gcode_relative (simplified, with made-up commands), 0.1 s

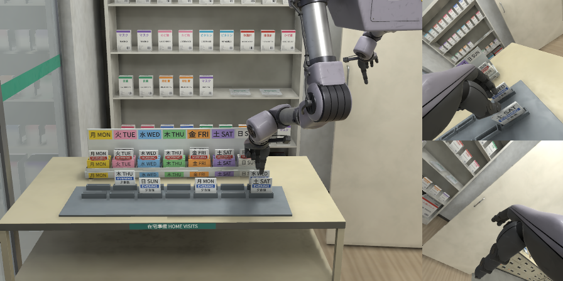R 767 -443 308, 25 -39 -89, 82 -40 41, 96, tips 15 -12 123, 26 105 124, 5 106 125, -16 106 122, -40 102 103. L 287 223 107, 13 -4 -99, -95 29 -14, 19, tips 15 -30 124, 22 -64 125, 5 -64 126, -11 -40 66, -27 -37 60. Base. Camera -1211 823 700, 92 -26 -30, -27 -96 0

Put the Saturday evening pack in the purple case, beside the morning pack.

T2 G91 G1 X-5.4 Y1.1 Z-0.9 A0.1 B0.0 C0.2 S18.5
